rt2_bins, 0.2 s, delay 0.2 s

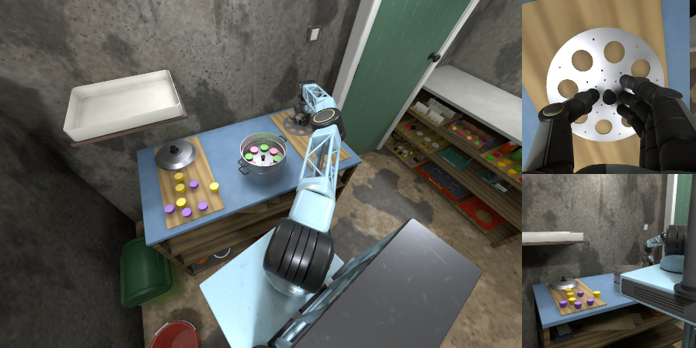R 727 -742 40, 14 -16 -98, -50 -87 7, 32, tips 0 -29 176, 30 26 178, 0 26 178, -30 26 178. Camera -1 157 925, 48 -37 -80, -61 -79 0

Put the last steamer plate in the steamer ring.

0 128 128 128 128 128 128 227 128 125 128 128 133 128 128 131 128 128 133 128
